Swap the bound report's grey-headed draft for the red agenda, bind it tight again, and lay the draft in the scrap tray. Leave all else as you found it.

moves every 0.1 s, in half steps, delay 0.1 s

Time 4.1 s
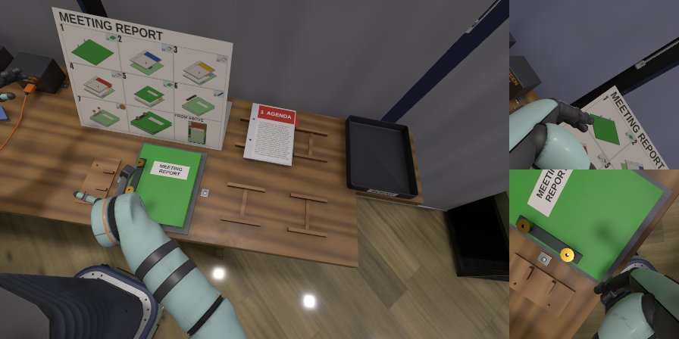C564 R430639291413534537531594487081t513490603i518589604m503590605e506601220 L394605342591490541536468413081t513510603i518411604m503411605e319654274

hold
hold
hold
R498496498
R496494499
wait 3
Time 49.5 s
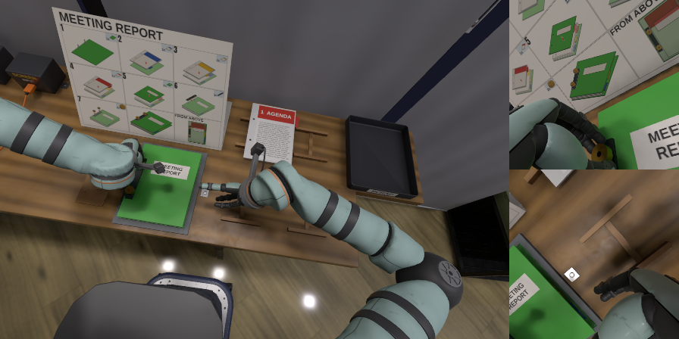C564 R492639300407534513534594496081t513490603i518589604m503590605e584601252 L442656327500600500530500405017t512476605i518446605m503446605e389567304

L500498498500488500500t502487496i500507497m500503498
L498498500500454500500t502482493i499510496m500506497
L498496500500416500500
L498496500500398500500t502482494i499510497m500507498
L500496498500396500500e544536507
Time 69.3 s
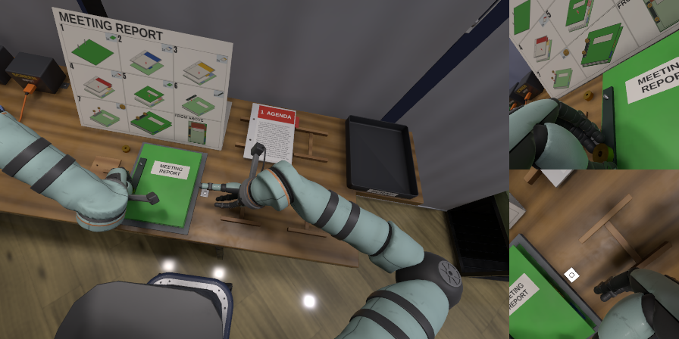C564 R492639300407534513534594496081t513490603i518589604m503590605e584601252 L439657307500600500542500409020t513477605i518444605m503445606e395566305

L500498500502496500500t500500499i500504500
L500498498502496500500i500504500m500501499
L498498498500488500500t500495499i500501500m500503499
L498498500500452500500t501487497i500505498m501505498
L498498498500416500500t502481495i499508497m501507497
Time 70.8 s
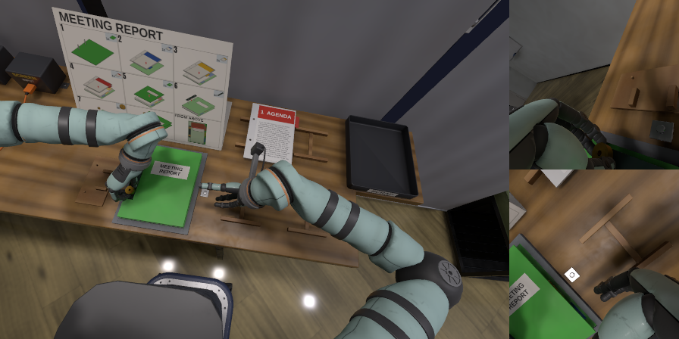C564 R492639300407534513534594496081t513490603i518589604m503590605e584601252 L438657308500600500559500581013t514473604i519448605m503448606e390591305

L499496496500396500500
L500498498500398500500
L502498498500398500500e441578447
L502496498502396500500t500485495i499509497m501508497
L502498498500396500500t500482494i499510497m501508497
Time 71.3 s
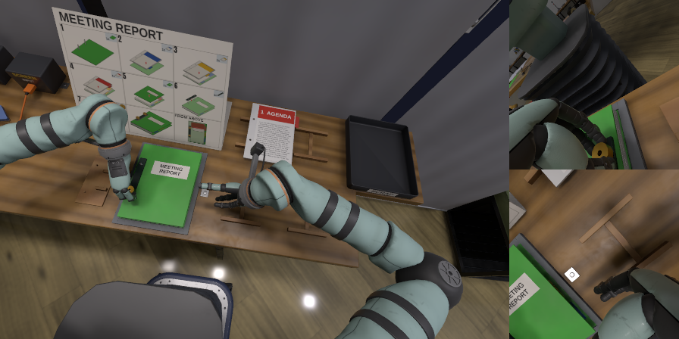C564 R491639300407534513534594496081t513490603i518589604m503590605e584601252 L438657307500600500464500593013t514474604i519448604m503448605e373611294

L502498498500396500500
L502498498500396500500e467570422
L502498498502396500500
L502498500502398500500
L502498500500396500500e499558429
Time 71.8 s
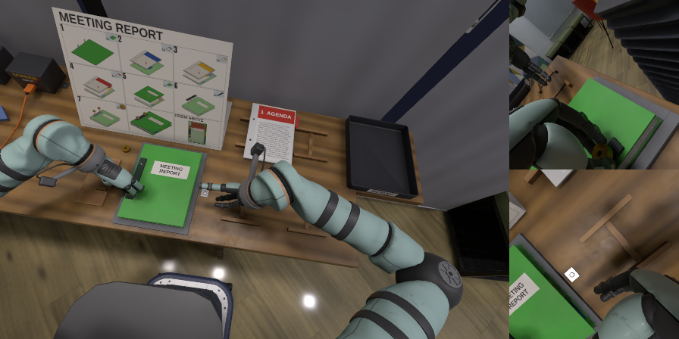C564 R492639300407534513534594496081t513490603i518589604m503590605e584601252 L438657307499600500401499511013t513474604i519448605m504448606e361633269

L502498500500396500500
L502498500500404498500
L502496500502440498500
hold
L500498500
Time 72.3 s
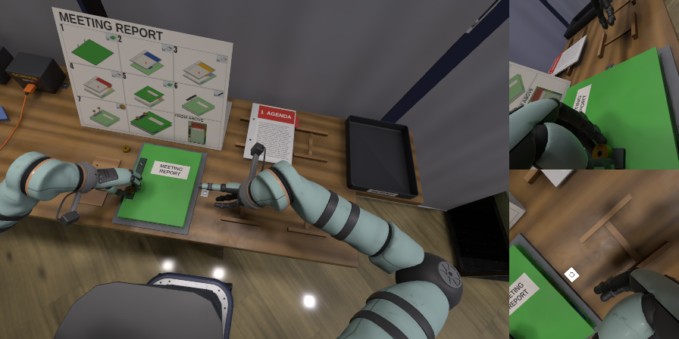C564 R492639300407534513534594496081t513490603i518589604m503590605e584601252 L438657307500600500416500446013t513474604i519449605m504448606e363642258

hold
Lt501486496i499506498m500507498
Lt500495499i500502499m500502499
L500498500500504500500t500501500i500499500m500499500
L500498500500506500500t500501500i500499500
L500498500500514502500t500501500i500498500m500498500
L500498498498548502500t500501500i500498500m500497500
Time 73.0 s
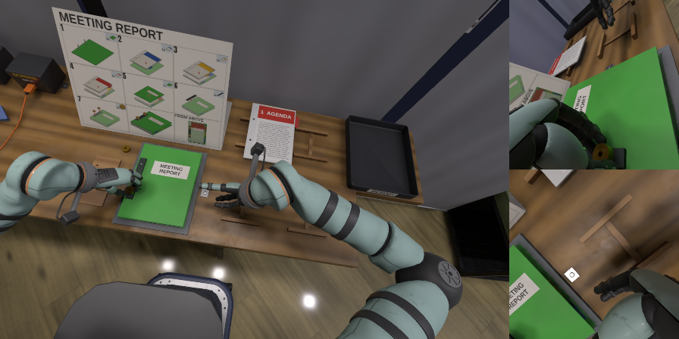C564 R492639300407534513534594496081t513490603i518589604m503590605e584601252 L439657307500600500414500449017t513477605i519447605m504447606e363642258

L498498498498586500500t500504499i500495500m500494499
L498498498500602500500t499504499
L500498498500606498500m500497500
L500496498498606498500t500501500i499498500e519442578
L500494498498604500500
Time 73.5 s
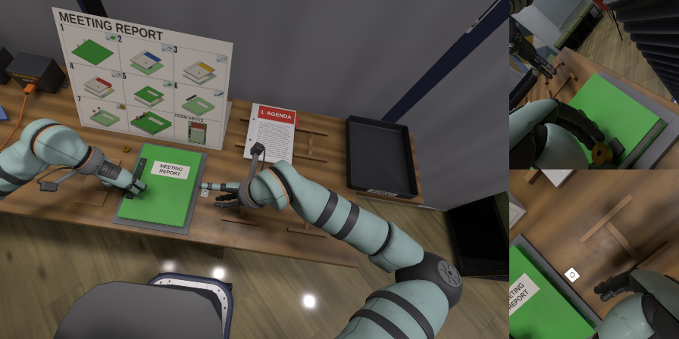C564 R491639300407534513534594496081t513490603i518589604m503590605e584601252 L438657307500600500405499530027t513481604i519442605m504441605e361631272

L500494500500604500500
L498496500500604500500t500499500
L498496498500604500500
L500496498500604500500
L502496500500604500500
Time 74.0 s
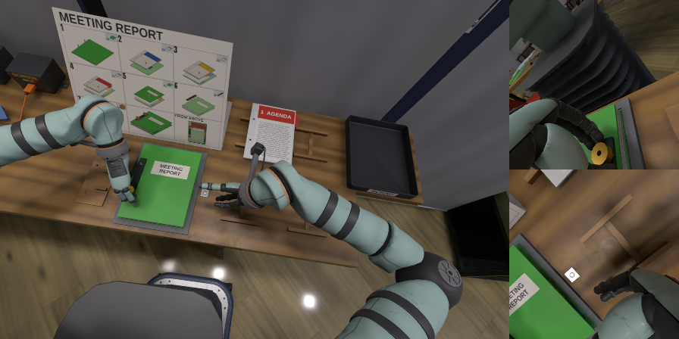C564 R492639300407534513534594496081t513490603i518589604m503590605e584601252 L438657307500600500484500599027t513480604i518441605m504441606e375608296

L500496500500604500500e568434546
L500496498500604500500
L500498498500604500500
L500496498500604500500
L500496498500604500500
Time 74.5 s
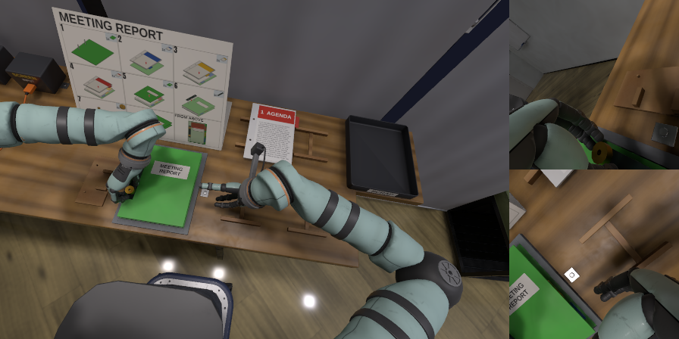C564 R492639300407534513534594496081t513490603i518589604m503590605e584601252 L438657308500600500568500574026t513480604i518441605m504441606e389593305

L500498498500604500500
L500498498500604500500e533454503
L500496498500604500500
L500498498500602500500
L499498496500602500500
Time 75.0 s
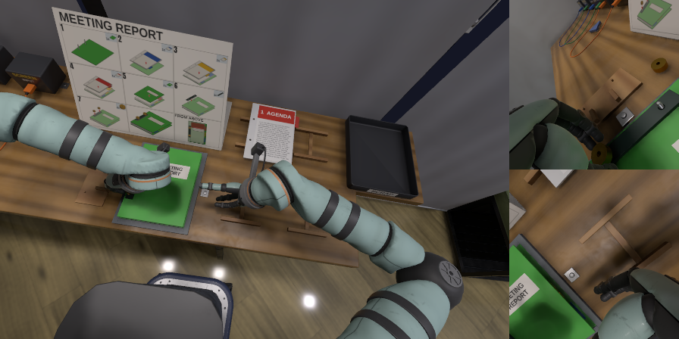C564 R492639300407534513534594496081t513490603i518589604m503590605e584601252 L439657308500600500598500482026t513480604i518441605m504441606e400577307

L500496498500604500500e489462496
L500496498500602500500
L497498496500594500500
L497498496500558500500
hold
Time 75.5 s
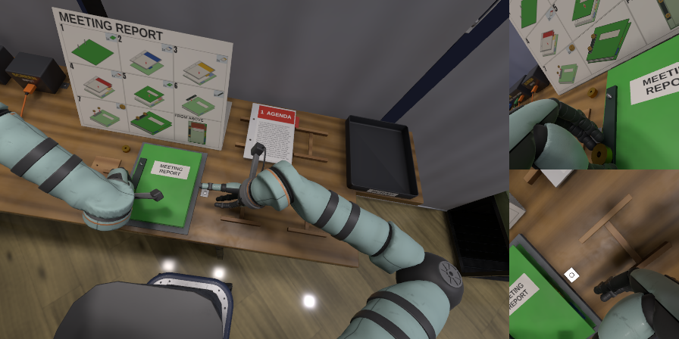C564 R492639300407534513534594496081t513490603i518589604m503590605e584601252 L439657307499600501544501410026t513480604i518441605m504441606e397566305

hold
hold
L500496498500500500500
Lt500498500i500501500m500503499
L497496496500498498500t500496500i500507500m500506499
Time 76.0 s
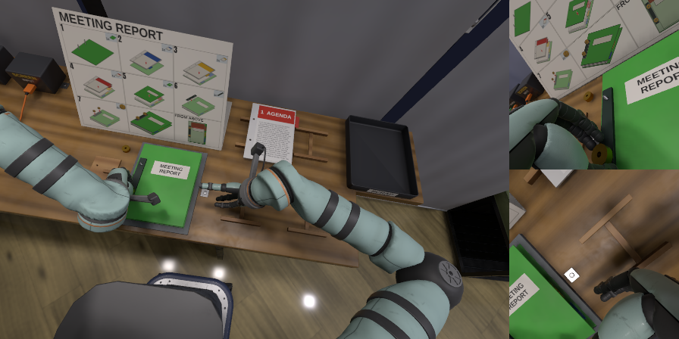C564 R492639300407534513534594496081t513490603i518589604m503590605e584601252 L439657308499600500541501409026t513480604i518441605m504441606e396565305

Li500509501m500505500
L500498498498496498500t500496500i500504500m500504500
Li500499500m500504500
L500498498500496500500t500497500i500499499m499500500
L498498498500488500500t500495499i500507499m500502500
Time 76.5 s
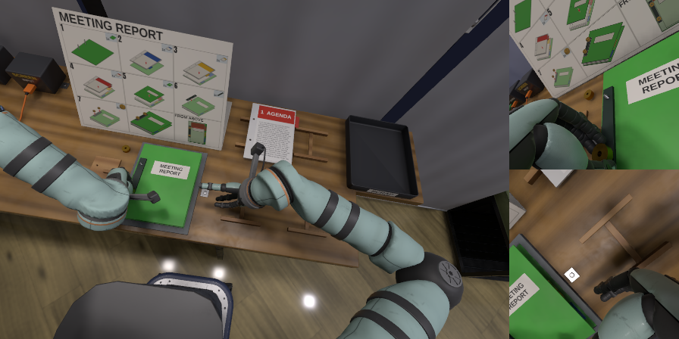C564 R492639300407534513534594496081t513490603i518589604m503590605e584601252 L439656307500600499544499410017t513476604i518445605m504447605e395566305

L498498498500452500500t501490497i499511497m500504498
L498498500500414500500i499510498
L500498498500400500500t501489496i499509497m500504498
L500498498500398500500t502487496i500509497m500504498e509546507
L498496498500398500500t502486495i500511496m500506498
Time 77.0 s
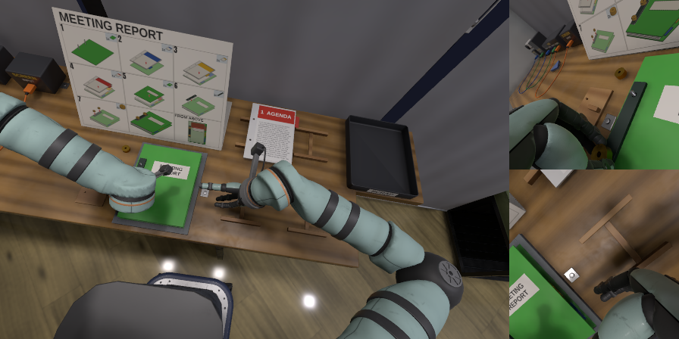C564 R492639300407534513534594496081t513490603i518589604m503590605e584601252 L439656308501600500589499455014t512474604i518448605m503447605e400571306

L497496496500396500500t503485495i499512496
L499498496500396500500
L499498496500398500500m500507497e471556497
L499498496500398500500i499513495
L500498498500398500500
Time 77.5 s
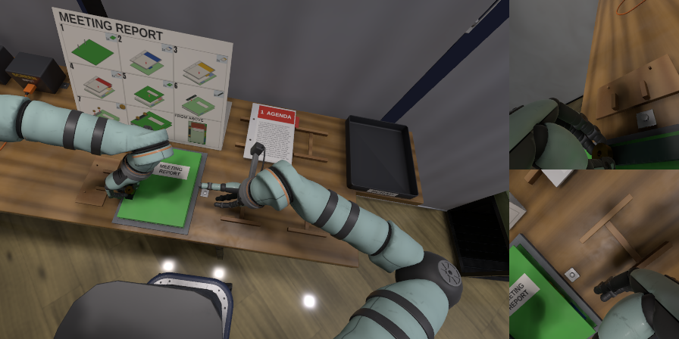C564 R491639300407534513534594496081t513490603i518589604m503590605e584601252 L438657307500600500586500551013t514473604i518448606m503447605e395584306

L500498498500398500500
L501498496500396498500e441572473
L501498496500396498500
L500498498500396500500
L502498498500396500500
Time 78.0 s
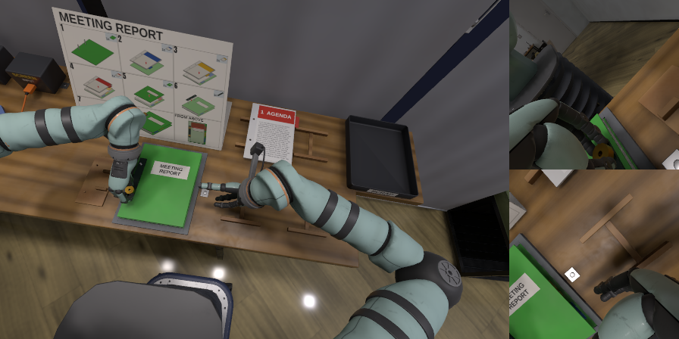C564 R491639300407534513534594496081t513490603i518589604m503590605e584601252 L438656307500600499494501600013t514474604i518449605m503448605e376606298

L502498498502398500500e443578438
L502498498502396500500t499484495m501504499
L502498498500396500500
L502498498500396500500
L502498500500396500500e475564423
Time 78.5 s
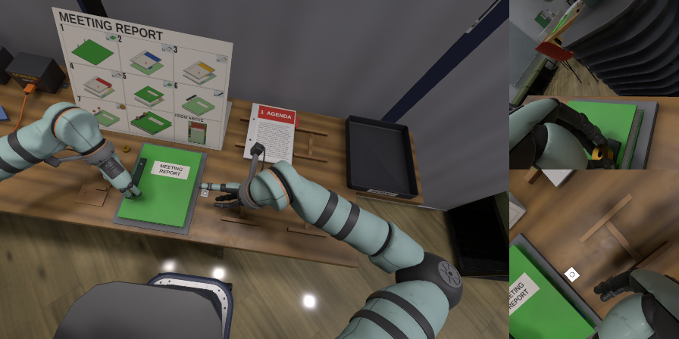C564 R491639300407534513534594496081t513490603i518589604m503590605e584601252 L438656307500600500413500548013t512475604i518450605m504448605e362625278

L502498500500398500500
L502498500500396500500
L502498500500396500500
L502498500500404498500
L500498500500440498500t503484494m500506497
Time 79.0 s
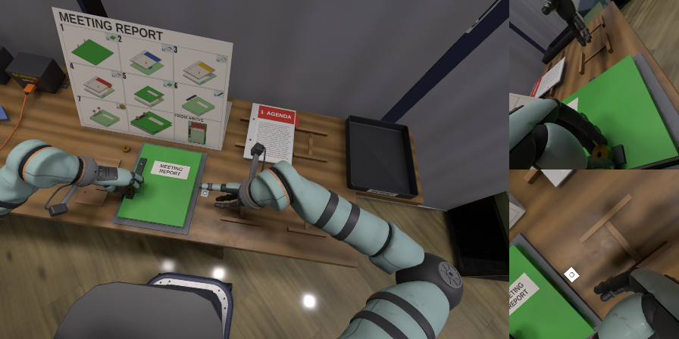C564 R492639300407534513534594496081t513490603i518589604m503590605e584601252 L439656307500600500411500455013t512475604i518450605m504447605e361639260

L500498500500478500500
Lt503486496i499509497m500505498
Lt502488497i499508498m500503499
L498496500500502500500t502490497i499506498
L498498500500504500500t500496499i500502499m500501499
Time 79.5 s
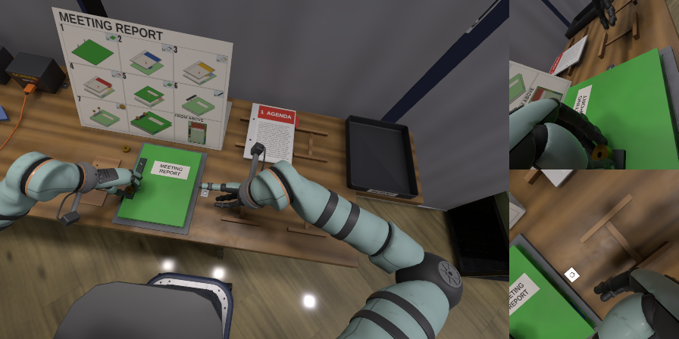C564 R492639300407534513534594496081t513490603i518589604m503590605e584601252 L439656307501600500415500447014t513475604i518449605m503448605e361640259

L500498498500504500500t500501500i500500499m500500499
L500498498500504500500i500499500m500499500
L500498498500512500500t500502500i500499500m500498500
L498498498500548500500t500502500i500498500m500497500
L498498498500586500500t500504500i500496500m500496500e493466546
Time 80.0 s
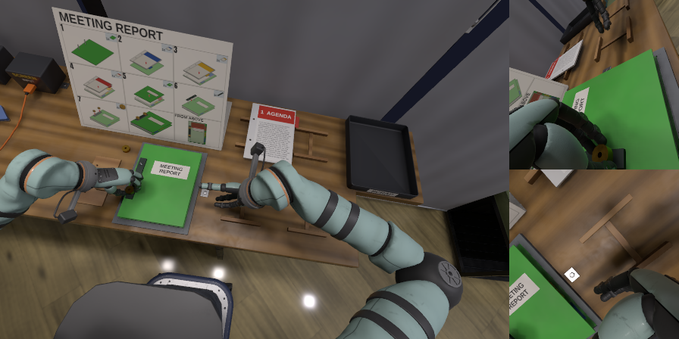C564 R492639300407534513534594496081t513490603i518589604m503590605e584601252 L439657307500600500410500456018t513477604i519448605m503446605e361640260

L498498500500602500500t500503500
L500496500500604500500t500501500
L500496498500604500500i500497500m500499500
L500496498500604500500i499497500m500499500
L500496498500604498500e543438578
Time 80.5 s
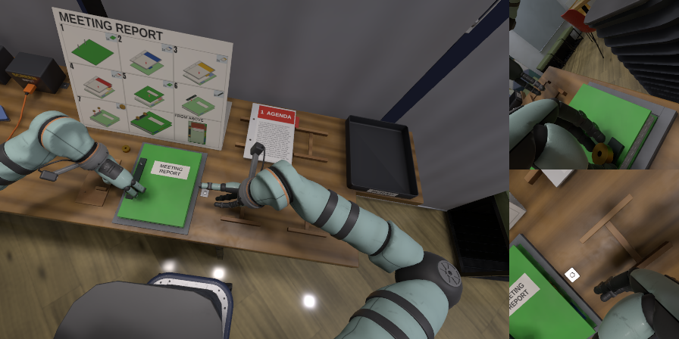C564 R491639300407534513534594496081t513490603i518589604m503590605e584601252 L438657307500600500418500558025t513480604i518442605m503442605e363623281

L498496498500604500500
L498496500500604500500
L500496500500604500500
L502496498502604500500
L500496498502604500500
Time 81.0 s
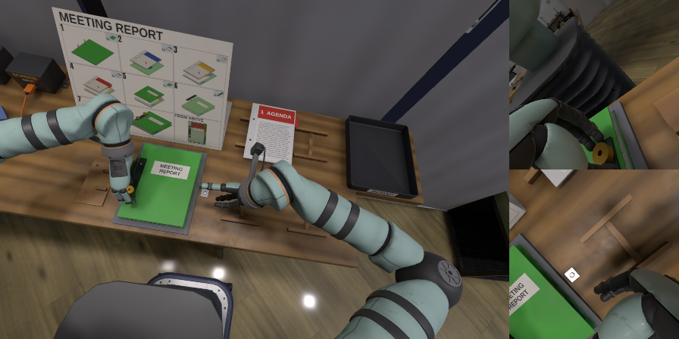C564 R492639300407534513534594496081t513490603i518589604m503590605e584601252 L438657307500600499495501600026t513480604i518441605m503442605e375607296

L500496498500604500500
L500496500500604500500
L500496500502604498500e558444519
L500498498500604498500
L499498496500604500500
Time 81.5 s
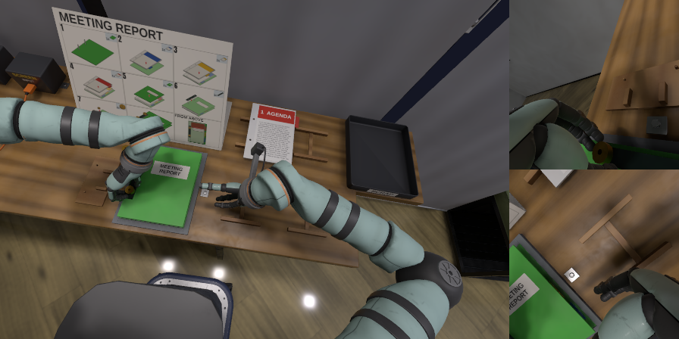C564 R492639300407534513534594496081t513490603i518589604m503590605e584601252 L439657308501600499587500550026t513480604i518441605m503442605e394586306

L500496498502604500500
L500496498502604500500
L500498498500604500500e512460498
L500498498500602500500
L498498498500602500500
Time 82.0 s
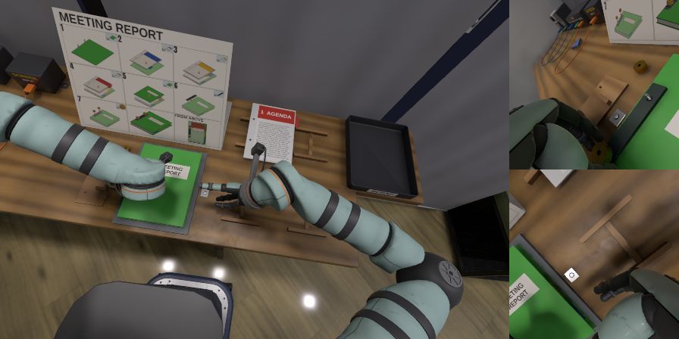C564 R492639300407534513534594496081t513490603i518589604m503590605e584601252 L439656308500600500592500462026t513480604i518441605m503442605e400574306

L497496496500602500500
L499496496500596498500
L499496496500558498500
Lm500499500
hold
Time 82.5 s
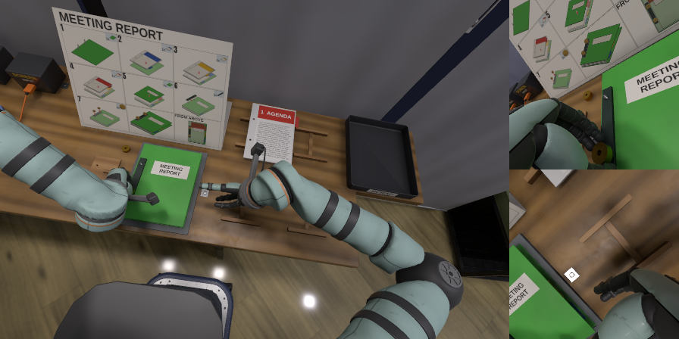C564 R492639300407534513534594496081t513490603i518589604m503590605e584601252 L439656307500600499540499408026t513480604i518441605m503442605e396565305

hold
hold
L498498498502498500500t500498500i500503500m500502500
L498498500502496502500t500496500i500505500m500504500e500510502
L498498500502496502500t500496500e500510502
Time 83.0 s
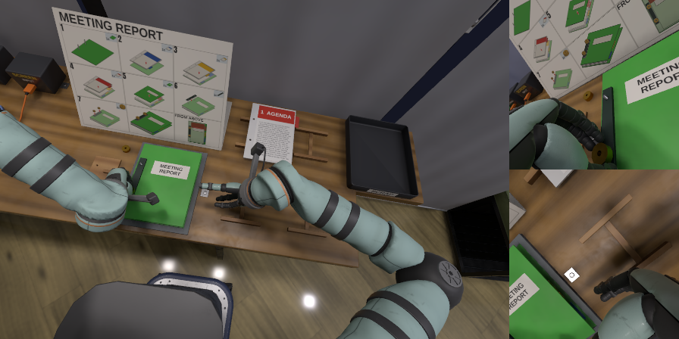C564 R492639300407534513534594496081t513490603i518589604m503590605e584601252 L439656307500600500541500409024t513479604i518443605m503442605e396565305

L498498498500496500500t500496500i500505500m500504500e502506500
L498498498500494500500t500496500i500505500m500504500
L500498498500488500500t500502500m500504500
L498498498500454500500t500498499i500502499m500499500
L498498498500416498500t501492498i500505498m500501499
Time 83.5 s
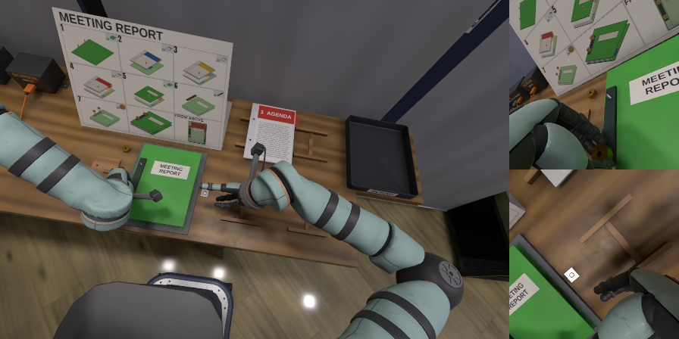C564 R492639300407534513534594496081t513490603i518589604m503590605e584601252 L439656308500600500551500414017t513477605i518448606m503447605e396566305

L500498498500400500500t502484496i499508497m501503499
L498498498500396500500t502481494i499511496m501506498
L498498498502396500500t502483494e497548505
L498498498500398500500t502483494i499512496m500507497
L497498496500398498500m500508497
